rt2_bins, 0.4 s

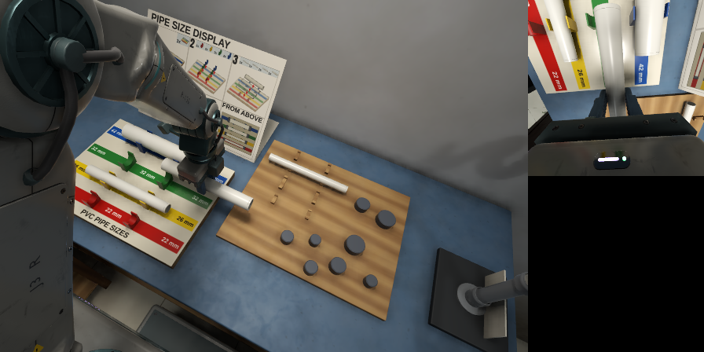R 496 75 902, 0 -1 -100, 100 0 0, 31. Base. Camera 209 -158 1493, 53 17 -83, 43 -90 9

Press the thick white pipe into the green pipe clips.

0 121 203 132 128 128 128 207 128 128 128
